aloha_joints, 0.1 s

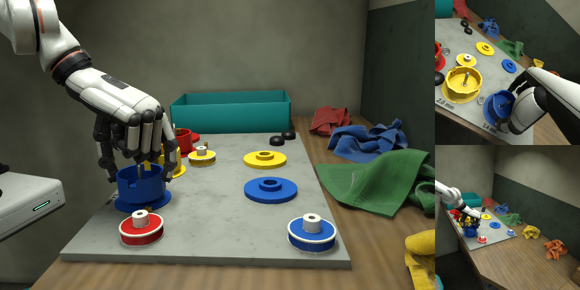R joints -1 -11 130 15 31 -42, 530 64 869, 0 0 -100, 96 29 0, 52, tips 22 17 177, 22 116 178, 9 64 89, -14 61 79, -31 59 72. Torso joints 355. Base. Camera 898 -397 1095, -40 87 -30, 92 40 -5
[-0.010, -0.185, 2.275, 0.263, 0.533, -0.726, 0.38, 0.022, 0.017, 0.177, 0.022, 0.116, 0.178, 0.009, 0.064, 0.089, -0.014, 0.061, 0.079, -0.031, 0.059, 0.072, 0.355, 0.000, 0.000, 0.000]

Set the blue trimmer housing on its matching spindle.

[-0.011, -0.182, 2.282, 0.274, 0.522, -0.731, 0.27, 0.023, 0.033, 0.175, 0.023, 0.100, 0.177, 0.009, 0.064, 0.089, -0.014, 0.061, 0.079, -0.030, 0.059, 0.073, 0.355, 0.000, 0.000, 0.000]
